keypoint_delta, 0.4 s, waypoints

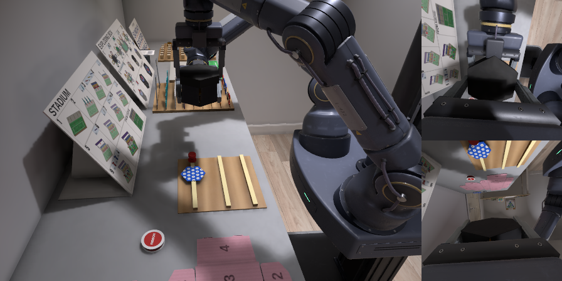R -26 349 714, 6 24 -97, 100 0 7, 97. L -26 282 726, 0 100 0, 100 0 6, 100. Base. Camera 567, 1 57 82, 100 -1 0

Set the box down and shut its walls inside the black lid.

R494521517517517500507519512 L502530511491501524501499512 B500499500
